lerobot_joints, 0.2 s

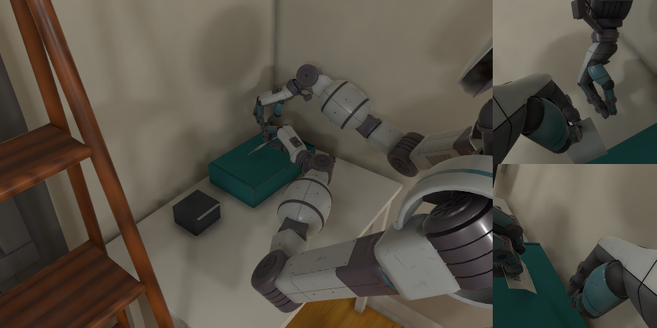R joints 62 26 -9 77 55 -74 -33, 891 -299 187, 17 12 -98, 77 60 21, 0, tips 17 49 152, 30 63 154, 6 64 155. L joints 64 8 -72 89 -51 -64 87, 797 -220 187, 85 -10 -51, -51 5 -86, 0, tips 22 -52 151, 30 -67 154, 6 -68 152. Torso joints 497. Base. Camera 7 775 999, 55 -60 -58, -74 -67 -1
{"right_j1.pos": 61.8, "right_j2.pos": 25.7, "right_j3.pos": -9.1, "right_j4.pos": 76.9, "right_j5.pos": 55.1, "right_j6.pos": -73.8, "right_j7.pos": -33.3, "right_grip.pos": 0, "right_thumb_x.pos": 16.5, "right_thumb_y.pos": 49.2, "right_thumb_z.pos": 151.6, "right_index_x.pos": 30.3, "right_index_y.pos": 62.5, "right_index_z.pos": 154.3, "right_middle_x.pos": 5.5, "right_middle_y.pos": 63.7, "right_middle_z.pos": 154.5, "left_j1.pos": 63.7, "left_j2.pos": 7.6, "left_j3.pos": -72.2, "left_j4.pos": 89.4, "left_j5.pos": -50.8, "left_j6.pos": -64.4, "left_j7.pos": 86.6, "left_grip.pos": 0, "left_thumb_x.pos": 21.7, "left_thumb_y.pos": -51.5, "left_thumb_z.pos": 151.5, "left_index_x.pos": 30.2, "left_index_y.pos": -67.3, "left_index_z.pos": 153.7, "left_middle_x.pos": 6.2, "left_middle_y.pos": -68.4, "left_middle_z.pos": 151.8, "t1.pos": 496.7, "forward.pos": 0.0, "left.pos": 0.0, "turn_left.pos": 0.0}

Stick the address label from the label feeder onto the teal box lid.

{"right_j1.pos": 61.8, "right_j2.pos": 25.7, "right_j3.pos": -9.1, "right_j4.pos": 76.9, "right_j5.pos": 55.1, "right_j6.pos": -73.8, "right_j7.pos": -33.3, "right_grip.pos": 0, "right_thumb_x.pos": 16.6, "right_thumb_y.pos": 50.4, "right_thumb_z.pos": 151.4, "right_index_x.pos": 29.9, "right_index_y.pos": 61.7, "right_index_z.pos": 154.0, "right_middle_x.pos": 5.7, "right_middle_y.pos": 62.8, "right_middle_z.pos": 153.9, "left_j1.pos": 63.8, "left_j2.pos": 7.5, "left_j3.pos": -72.2, "left_j4.pos": 89.1, "left_j5.pos": -50.7, "left_j6.pos": -64.2, "left_j7.pos": 86.7, "left_grip.pos": 0, "left_thumb_x.pos": 22.5, "left_thumb_y.pos": -61.1, "left_thumb_z.pos": 148.1, "left_index_x.pos": 29.8, "left_index_y.pos": -60.4, "left_index_z.pos": 151.2, "left_middle_x.pos": 6.4, "left_middle_y.pos": -63.9, "left_middle_z.pos": 149.4, "t1.pos": 496.7, "forward.pos": 0.0, "left.pos": 0.0, "turn_left.pos": 0.0}
